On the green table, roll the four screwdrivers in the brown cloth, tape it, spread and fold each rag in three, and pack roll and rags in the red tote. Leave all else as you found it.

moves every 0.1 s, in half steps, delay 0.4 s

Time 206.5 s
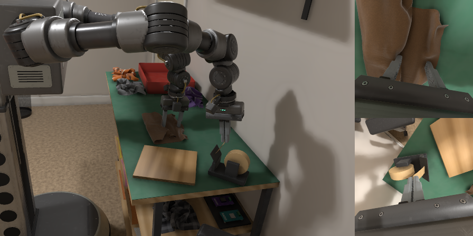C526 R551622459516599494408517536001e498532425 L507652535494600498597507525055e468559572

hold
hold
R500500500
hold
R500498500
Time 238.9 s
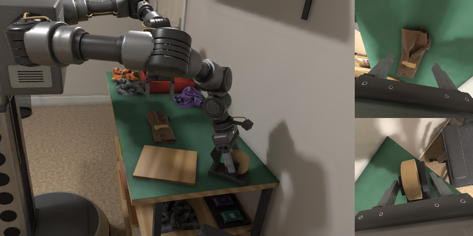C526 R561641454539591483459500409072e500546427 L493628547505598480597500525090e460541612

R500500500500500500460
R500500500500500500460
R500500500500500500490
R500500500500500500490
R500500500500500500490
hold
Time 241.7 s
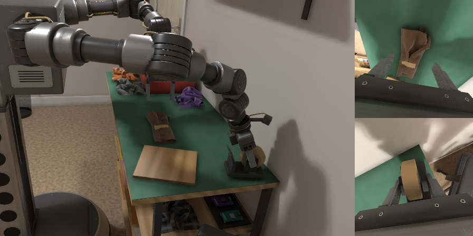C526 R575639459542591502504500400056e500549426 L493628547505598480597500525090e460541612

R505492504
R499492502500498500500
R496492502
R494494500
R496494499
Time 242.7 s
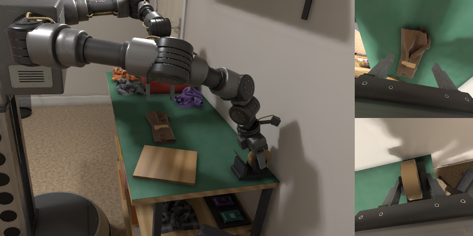C526 R582641462540591512528500404056e501552430 L493628547505598480597500525090e460541612

R477464491 L520484507509534492500
R474456491 L522484505509534492500
R472452492499500502500 L522484505509534492497
R471450497 L520484507509534492500
R467450501499500502496 L520482507509534492500
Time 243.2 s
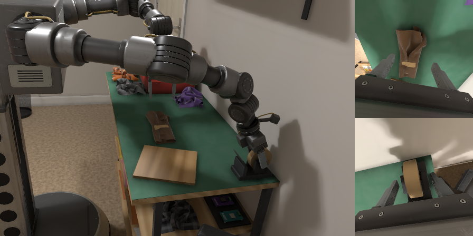C526 R581639462541590512528500404080e501550429 L496626548505598483600496508086e460538608

R457454511499502504500e487454484 L520484507509534492500
R445456522498504509492e488454492 L522484505509534492497
R435458534497504510500 L522484505509534492500
R431462541497502510500 L522484505509534492500e500476479
R433470551498502512500 L523488504508534494500e501476474
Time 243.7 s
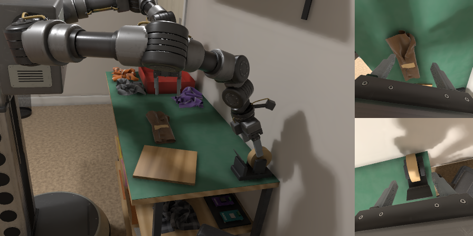C526 R573626461541591512528500404080e498541420 L501622549508599489597490476083e461532603

R437480559498502512500 L523490501510534495496
R442492569498500512500 L526492501510534495500
R444498578497500513497 L526494501511534496500
R446500580495500512500 L524494502511534496500
R447500581497500510500 L523494501510534495497
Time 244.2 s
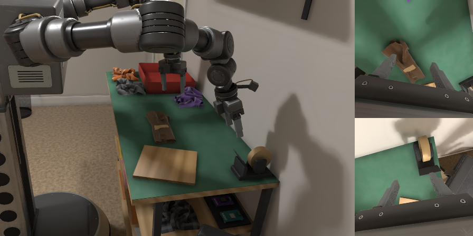C526 R557616470534594509525500403072e496530420 L507618551512599495583487446080e461526598

R446500580498500512500e508490567 L523494501510534495500
R450500575499500510500 L524492499511534496500
R468498547 L524492499511534496500
R487500515499500502500 L524494499511534496497
L525494498511534496500
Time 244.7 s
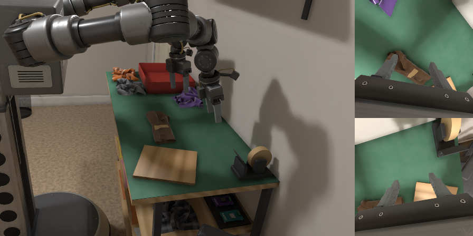C526 R542615489525597506525500403069e498527434 L514617551515599500562491422073e462524590

L524494497510532495500
L513496500505520497500
hold
hold
L500498500500500500500
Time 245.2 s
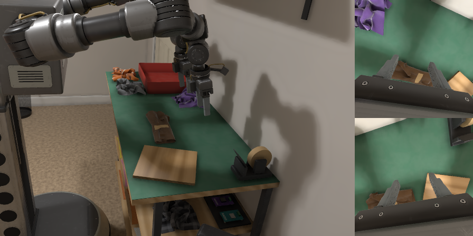C526 R535615500521598505525500403069e499526443 L521615551518598504534498406070e462522583

R500500500
L500500500
B500500503
B500500509
B500500517
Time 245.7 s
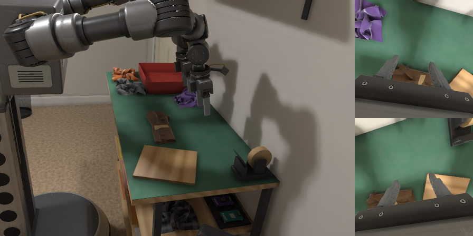C526 R535614500520598505525500403069e499526443 L522614551520598505525500403070e462521582

B500500524
B500500530
R500498503 B500500537
L499500502 B500500542
B500500548
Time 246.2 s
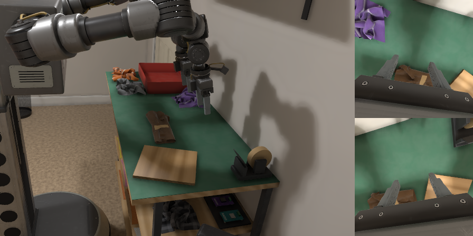C526 R535615504520598506527500404069e501526446 L521614554520598506527500404070e460521584

R499500502 B500500553
L499498502 B500500558
R497500503 B500500563
B500500567
L499500502 B500500571
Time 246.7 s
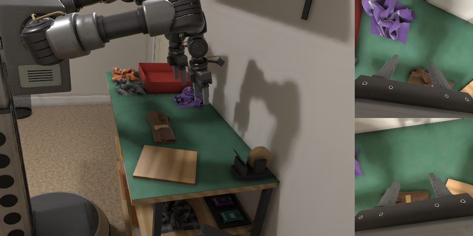C526 R534614527519598509541500409069e508526465 L513614575519598508541500409070e448521596

B500500574
B500500578
R499498502500498500500 L497498500 B500500581
R499498502 B500500582
B500500584
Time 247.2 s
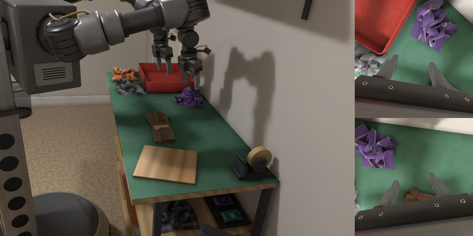C526 R525615566517598513562500421069e514526499 L492614607516598512562500421070e425521611

B500500586
L500500500 B500500585
B500500584
B500500583
B500500582
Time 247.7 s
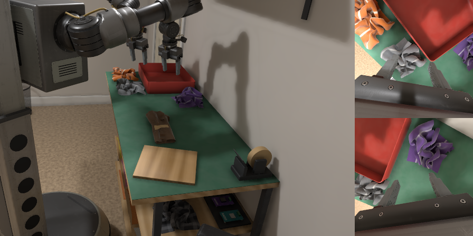C526 R500615609512598517583500444069e510526542 L457614638512598517583500444070e391521622

B500500581
B500500577
B500500575
B500500571
B500500567
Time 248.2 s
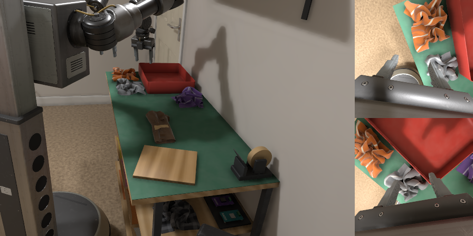C526 R466615641506598520595500470069e492526584 L416614657507598519595500469070e354521621

R501500498 B500500562
B500500559
B500500553
B500500548
L503498500 B500500542
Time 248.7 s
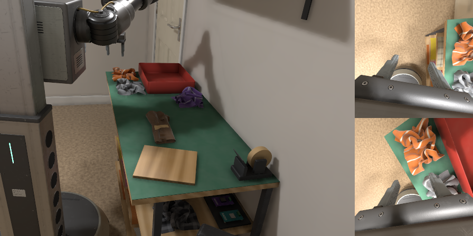C526 R421614662500598521600500501069e467526613 L368614662500598521600500500070e324521612

B500500535
R503500500 L503500500 B500500529
B500500522
B500500516
R504498498500502500500 L503500500 B500500510
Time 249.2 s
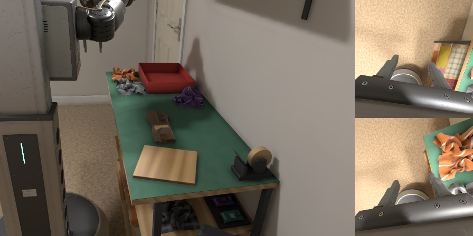C526 R390615669496598521598500520069e445526629 L338614658496598520598500520070e304521600

B501500504
B507500500
B518500499
B529500499
B539500499
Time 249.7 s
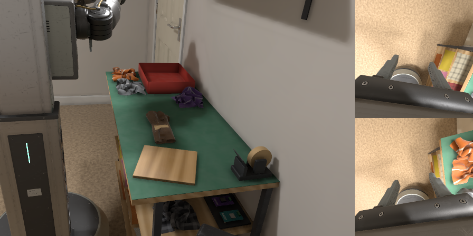C526 R378615669495598520596500527069e435526634 L327614655495598520596500527070e297521594

R496506507 L498504506 B548500499
B556500499
R499502502 B560500499
B563500499
B565500499
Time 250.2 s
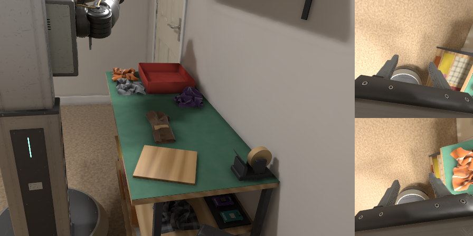C526 R375614680494598520596500527069e432526645 L324614666495598520596500527070e294521605

B564500499
B562500499
B556500500
B549500500
B540500500
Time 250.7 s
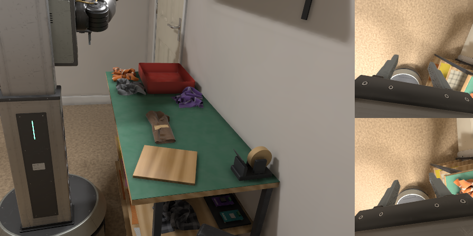C526 R366615708495598520596500527069e423526676 L316614694495598520596500527070e285521636

B531500499
B521500500
B509500500
B502500498
B499500492
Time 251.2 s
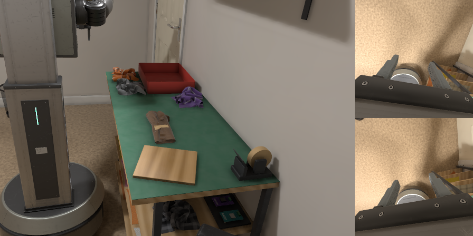C526 R357615740495598520596500527069e414526704 L306615726495598520596500527070e277521664

B500500485
B500500478
R503502503 L502502504 B500500471
B500500465
L503498497 B500500459
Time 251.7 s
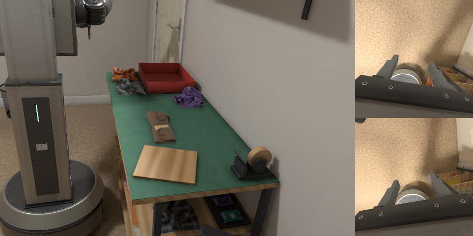C526 R357614744495598520597500526069e414526709 L306614731495598520597500526070e276521670

R501498498 B500500453
L503500500 B500500448
B500500443
R503500500 B500500437
B500500432
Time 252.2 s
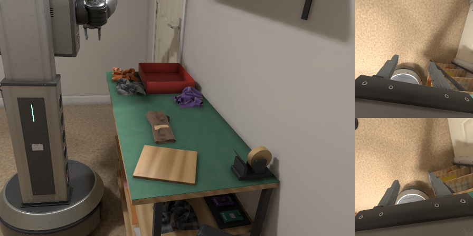C526 R376614742497598521599500514069e428526701 L324614735497598520599500514070e287521678

B500500430
B500500425
B500500422
R501500498 B500500420
L501498498 B500500419
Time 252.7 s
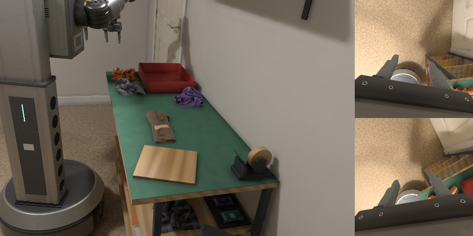C526 R411614733502598521600500492069e453526680 L359614737502598520600500492070e310521690

B500500417
B500500416
B500500415
B500500416
B500500416
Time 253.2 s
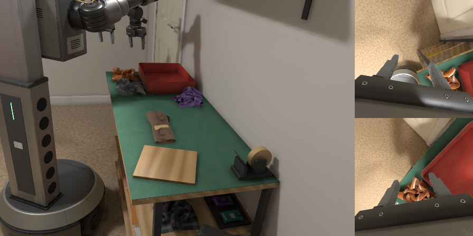C526 R453615708508598519593500463069e477526646 L404614728508598519593500463070e343521698

B500500417
B500500418
B500500422
B500500425
B500500429
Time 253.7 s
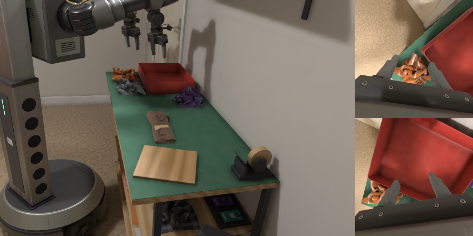C526 R487615670513598516577500436069e491526603 L447614704513598516577500436070e380521694

B500500432
B500500437
R499500502 B500500441
L499500502 B500500445
B500500451
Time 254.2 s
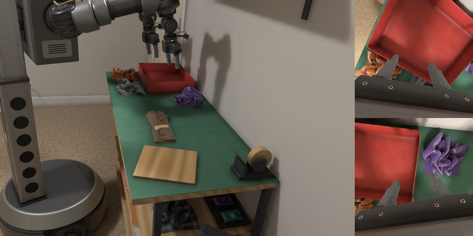C526 R507615626518598511555500416069e490526561 L478614671517598511555500416070e411521681

R499498502 B500500458
B500500464
B500500470
R500500503 L497500503 B500500476
R500500503 B500500483
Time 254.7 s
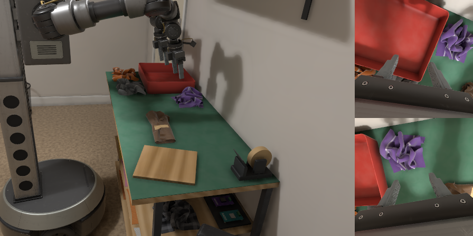C526 R512615592520598507535500406069e482526532 L494614641519598507535500406070e431521665

R499500504 L499500504 B500500490
hold
hold
hold
hold
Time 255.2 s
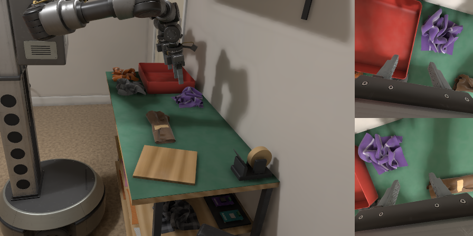C526 R512615575520598505525500403069e476526518 L499614626520598505525500403070e439521657

hold
R504520508502514504493 L502504501499484502495
R509540518501528508485 L503508505496468505489
R513550522501534511500 L505512507495464506500
R515550523501536511483 L505512507493462505496
